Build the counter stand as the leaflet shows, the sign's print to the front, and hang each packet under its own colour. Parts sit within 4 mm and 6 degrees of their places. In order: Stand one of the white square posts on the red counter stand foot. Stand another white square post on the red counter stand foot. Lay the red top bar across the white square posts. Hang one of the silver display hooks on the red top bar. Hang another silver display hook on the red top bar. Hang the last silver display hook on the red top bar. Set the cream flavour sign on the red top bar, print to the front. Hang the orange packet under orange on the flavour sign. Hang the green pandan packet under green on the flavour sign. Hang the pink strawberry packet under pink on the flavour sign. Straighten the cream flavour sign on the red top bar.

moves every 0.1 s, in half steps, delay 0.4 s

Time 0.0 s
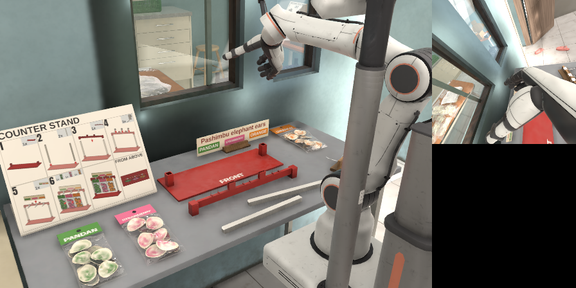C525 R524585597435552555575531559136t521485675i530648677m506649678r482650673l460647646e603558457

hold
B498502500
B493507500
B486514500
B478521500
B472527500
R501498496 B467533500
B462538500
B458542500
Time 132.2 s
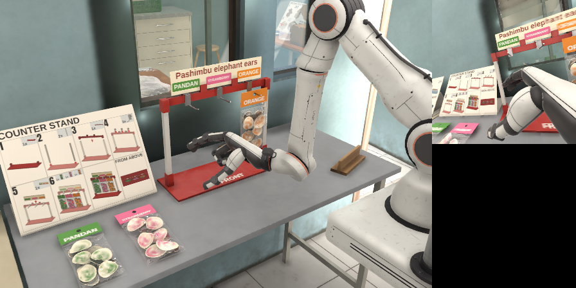C525 R485647522413549490464453581122t522495676i534638678m509638678r486557594l470555585e568533491

R449504464514468485500
R449502464514468485500
R446502463514468485500
R446502463516470484500
R448502462516470484500
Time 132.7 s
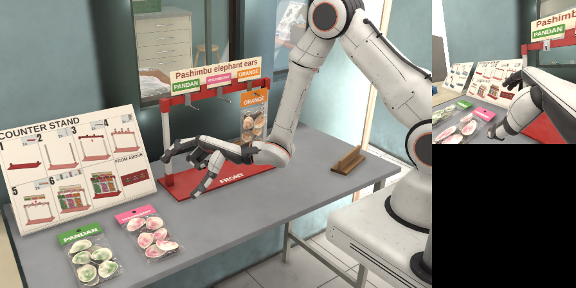C525 R471650512427562472436452560122t522495676i534638678m509638678r486557594l470555585e566532489

R445502461517470486500
R445502459519472486500
R446502456519472488500
R446502454519472488500
R446504454519474488500
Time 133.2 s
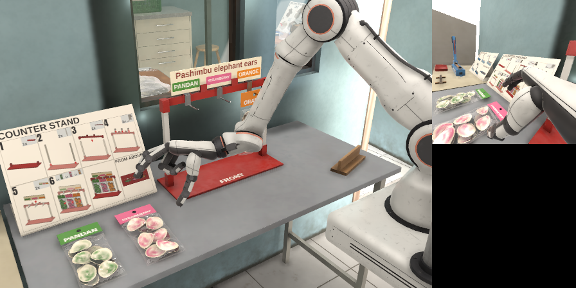C525 R457652500448576461415457530122t522495676i534638678m509638678r486557594l470555585e562533485

R444502451522474489500
R446504450522474489500
R446504448524474490500
R447506446524474490500
R446506444524474490500
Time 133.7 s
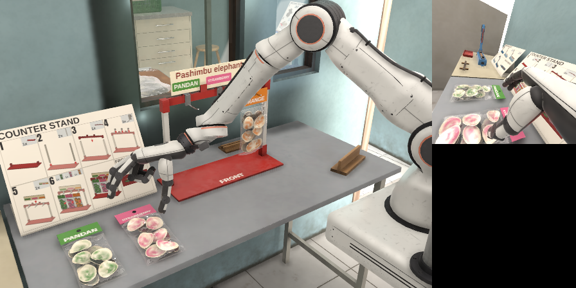C525 R443655488470588463406467498122t522495676i534638678m509638678r486557594l470555585e554538480

R448506443525476492500
R450508441525476494500
R451508440525478494500
R461506450522482495500
R473504460516486497500
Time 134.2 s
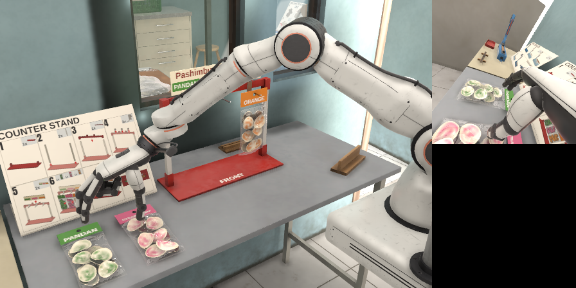C525 R428659475489597478407482468122t522495676i534638678m509638678r486557594l470555585e544546472

R484502478511492501500
R494500489505496503500
hold
hold
R504518499
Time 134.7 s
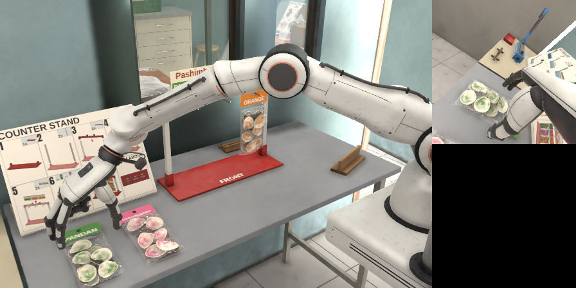C525 R417662462500600497415498448122t522495676i534638678m509638678r486557594l470555585e535558462

R504540499498500501500
R504552499
R502546499
R504536499
R504526499
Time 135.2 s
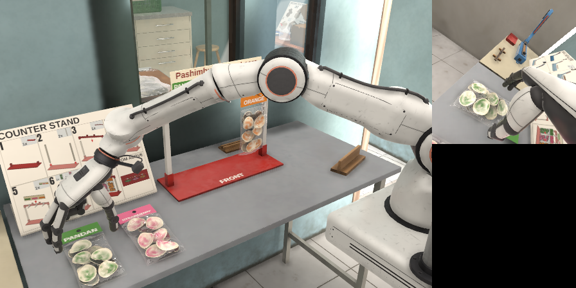C525 R416664461499600499415499447122t522495676i534638678m509638678r486557594l470555585e535559461

R502512499500502500500
hold
hold
Rt500501501
Rt500506501i500497500m500497500
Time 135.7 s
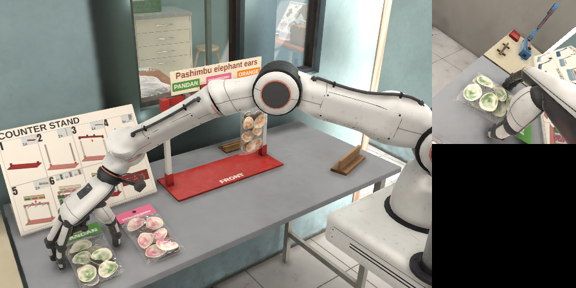C525 R416675460499600499416498446123t522494676i534638678m509638678r486557594l470555585e533566462

R504502501t500507500i500494500m500495500
R504500501t500505500
Rt500506500i500495500m500494500
Rt500507500i500494500m500495500
Ri500494500m500495500
Rt500503500i500499500m500495500
Rt500507501i500498500m500498500
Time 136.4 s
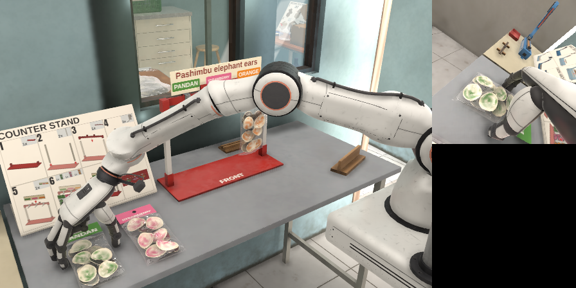C525 R416675461500600499415499447115t522497676i534633678m509634678r486557594l470555585e532567462

Rt500513501i500495500m500496500r500501497l500501497
Rt500519502i499491501m500494500r500500496l501500496
Rt500520501m500493500r500500496l501501496
R502496499t501520501i499490501m500492500r500500496l501501496
R502476499r500500496l501501496
R504452499499498503500r500500496
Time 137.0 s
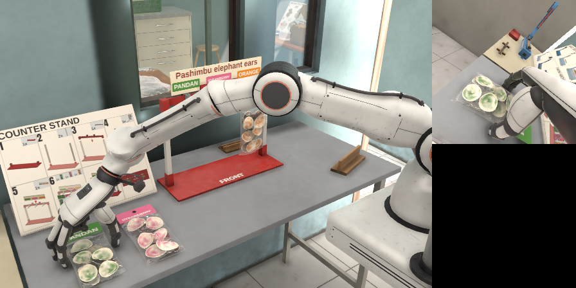C525 R416675461500600499415499447109t521499676i534629678m509630678r486557592l470556583e532567462

R512436505501498508500r500501496l500501497
R521440512504496513500r499501496l500501497
R529444520505496515500
R537448524507494515500r499501497l500501497
R540456527507494515500
